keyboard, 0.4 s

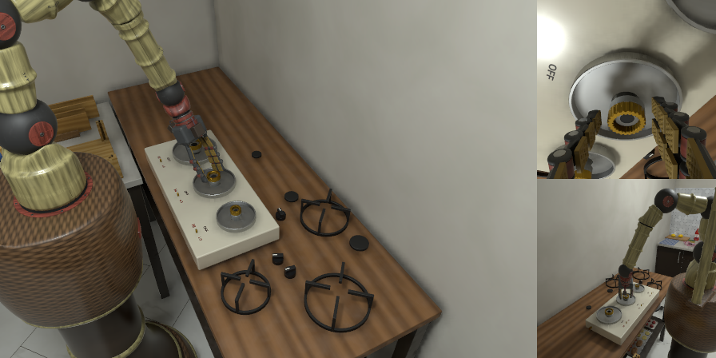R -197 888 1066, 36 90 -24, 55 0 83, 58. Base. Camera 1008, -1 66 76, 100 1 0

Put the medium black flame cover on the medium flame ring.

> d1 r7 z5
